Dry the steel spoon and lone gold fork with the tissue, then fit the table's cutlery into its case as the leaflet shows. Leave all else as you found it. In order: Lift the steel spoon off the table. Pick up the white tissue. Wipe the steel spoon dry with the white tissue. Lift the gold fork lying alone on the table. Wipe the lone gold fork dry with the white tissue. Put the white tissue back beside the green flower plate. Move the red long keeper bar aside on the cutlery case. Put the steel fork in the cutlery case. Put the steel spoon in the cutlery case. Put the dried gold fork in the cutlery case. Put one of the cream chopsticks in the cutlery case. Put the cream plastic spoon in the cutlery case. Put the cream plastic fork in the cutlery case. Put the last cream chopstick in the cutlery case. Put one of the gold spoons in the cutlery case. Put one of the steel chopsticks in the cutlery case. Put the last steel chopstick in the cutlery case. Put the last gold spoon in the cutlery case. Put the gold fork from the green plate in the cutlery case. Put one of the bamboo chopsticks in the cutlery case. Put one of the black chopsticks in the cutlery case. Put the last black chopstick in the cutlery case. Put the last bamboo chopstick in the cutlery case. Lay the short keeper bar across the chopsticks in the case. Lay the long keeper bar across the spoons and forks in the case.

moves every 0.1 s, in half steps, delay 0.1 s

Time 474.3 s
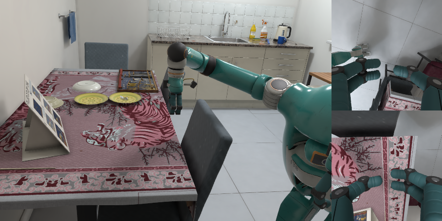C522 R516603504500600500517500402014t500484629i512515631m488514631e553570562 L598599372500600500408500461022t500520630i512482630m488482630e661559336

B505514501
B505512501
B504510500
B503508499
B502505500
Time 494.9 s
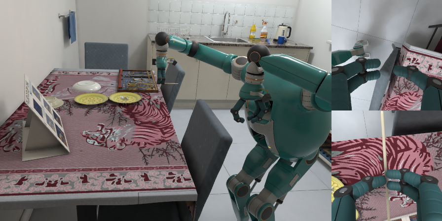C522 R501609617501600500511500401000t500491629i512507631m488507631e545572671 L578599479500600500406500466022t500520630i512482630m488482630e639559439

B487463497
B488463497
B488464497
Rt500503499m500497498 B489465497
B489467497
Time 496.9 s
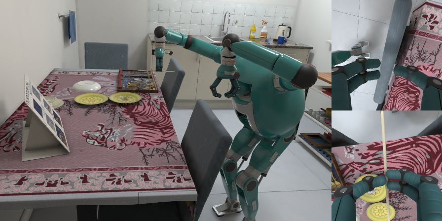C522 R497609680501600500508500400000t500491630i512507631m488507631e543572734 L570598539500600500405500470022t500520630i512482630m488482630e629559498

B499497500
B500498500
B502497499
B505493499
B508489498
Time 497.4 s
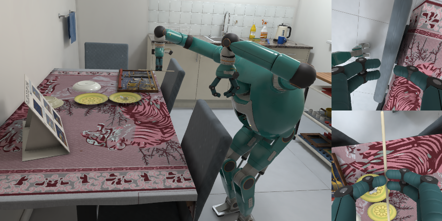C522 R497608681501600500507500400000t500491630i512507631m488507631e543572736 L569598541500600500405500470022t500520630i512482630m488482630e628559500

B510485498
B513481497
B515477496
B517475496
B519472496
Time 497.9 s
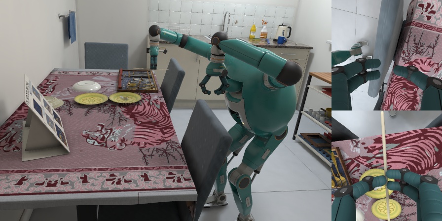C522 R486609691501600500506500400000t500491630i512507631m488507631e532572745 L556598549500600500404500471022t500520630i512482630m488482630e615559508

B521469495
B523467494
B524465494
B525463494
B525462494
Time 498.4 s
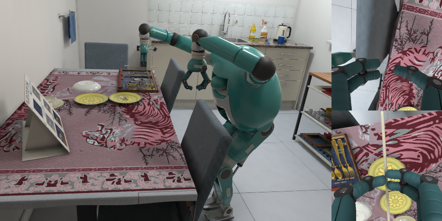C522 R471609704501600500504500400000t500491630i512507631m488507631e520572756 L538599562500600500404500473022t500520630i512482630m488482630e599559518

B526461494
B527461494
B527461494
B526462494
B526462494
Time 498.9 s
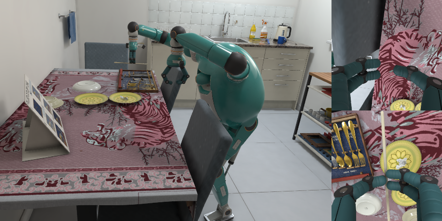C522 R451609722501600500502500400000t500491630i512507631m488507631e502572773 L516599578500600500403500475022t500520630i512482630m488482630e575559533

B525463494
B524465494
B522467495
B521469495
B519472495
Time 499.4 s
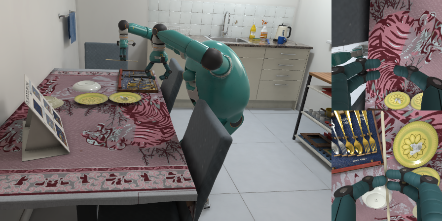C522 R433609741501600500500500400000t500491630i512507631m488507631e483572792 L494598595500600500403500477022t500520630i512482630m488482630e550559550

B517475496
B515478497
B513481497
B510485497
B508489498
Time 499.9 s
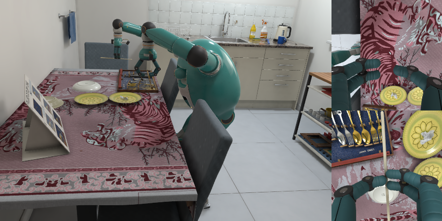C522 R423609751501600500498500400000t500491630i512507631m488507631e473572801 L482598605500600500402500479022t500520630i512482630m488482630e537559559

B505493499
hold
hold
hold
hold
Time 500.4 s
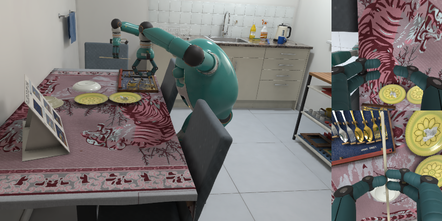C522 R421608752501600500498500400000t500491630i512507631m488507631e472572803 L480598606500600500402500479022t500520630i512482630m488482630e535559560

hold
R504506516500486500500
R509512534500468500500
R517522559500444500500
R522530576500424500500
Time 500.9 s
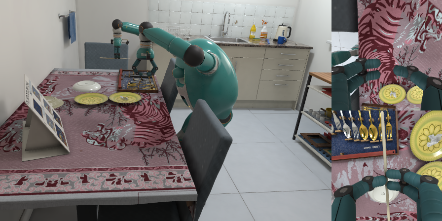C522 R423611759501600500521500402000t500491630i512507631m488507631e477570807 L480599606500600500402500479022t500520630i512482630m488482630e535559560

R524536589500414500500
R525538591500412500500
R527540594500410500500
R526542597500410500500
R526544597500408500500
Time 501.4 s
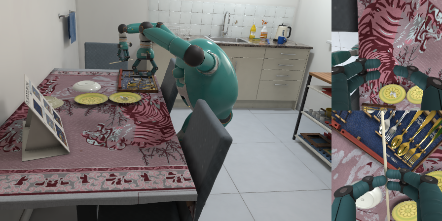C522 R430622783501600500585499447000t500491630i512507631m488507630e496559815 L480598606500600500402500479022t500520630i512482630m488482630e535559560

R527544594500408500500
R526544593500410500500e539476505
R527542594502410499500e531484504
R526538593500408500500t500504497m500498499e524490503
R527536594500408500500
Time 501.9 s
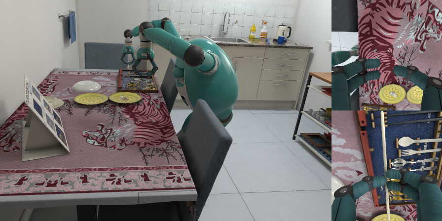C522 R437634808501600499596499527000t500491630i512507631m488507630e506552816 L480599606500600500402500479022t500520630i512482630m488482630e535560560

R526538593500408500500
R526540593502410499500
R526544593501410497500
R528550592501410497500
R526556588500412500500
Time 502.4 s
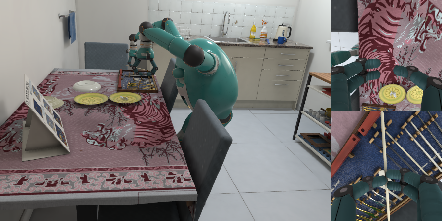C522 R443644831501600499553500585000t500491630i512507631m488507631e508552817 L480598606500600500402500479022t500520630i512482630m488482630e535560560

R525558582500418500500
R520552568500432500500
R514542553500446500500
R511530537502462499500
R507518521502478499500
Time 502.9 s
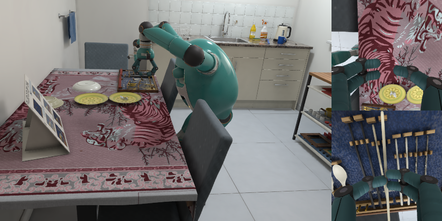C522 R448658850500600499491501600000t500491630i512507631m488507631e502560818 L480598606500600500402500479022t500520630i512482630m488482630e535560560

R506508511500490500500
R501502502500496500500
R500500500
hold
hold
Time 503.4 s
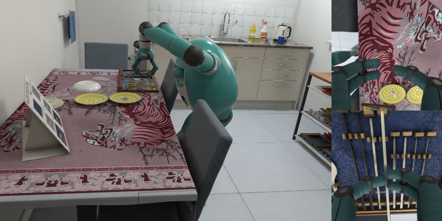C522 R449659851501600500486501599000t500491630i512507631m488507631e502561818 L480598606500600500402500479022t500520630i512482630m488482630e535560560

hold
R495510498497502506500
R491520496495504512500
R495526496497502511500
R501522497
R506518499499500498500
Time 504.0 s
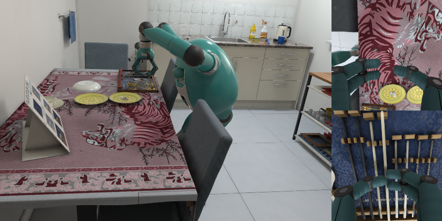C522 R447663850494600497487502599000t500491630i512507631m488507631e501561819 L480598606500600500402500479022t500520630i512482630m488482630e535560560

R504512500500500496500
R503512501501500493500
R500512500502500490500
R500508500
Rt500502498m500498499
